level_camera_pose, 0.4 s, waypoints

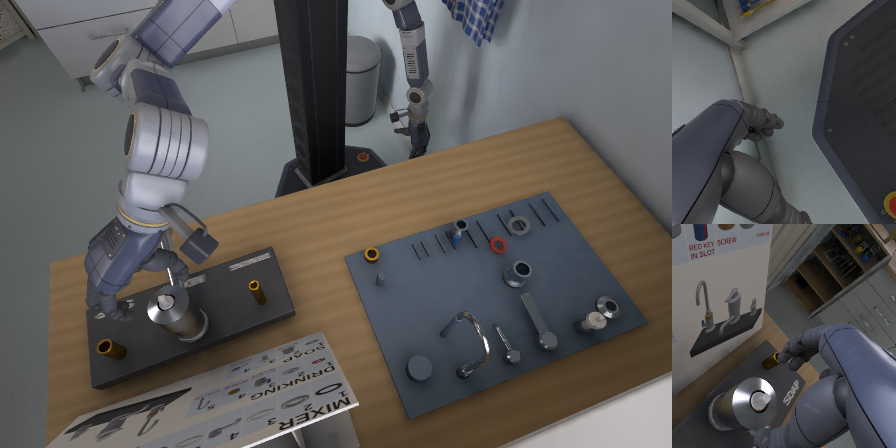R -253 499 184, 0 100 0, -80 0 -60, 69, tips 15 5 125, 24 89 125, 7 89 126, -10 40 66, -21 39 60. L 246 1070 956, -28 87 40, -51 -49 71, 96, tips 15 12 123, 21 -106 124, 4 -106 125, -13 -107 122, -28 -104 102. Base. Camera 1505, 0 86 50, 100 0 0
R437625296500600500420500440069t500500500i500500500m500500500r500500500l500500500 L562767489472587540449451571096t500500500i500500500m500500500r500500500l500500500 B500500500

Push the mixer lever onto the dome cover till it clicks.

Ri500501500 B505506536
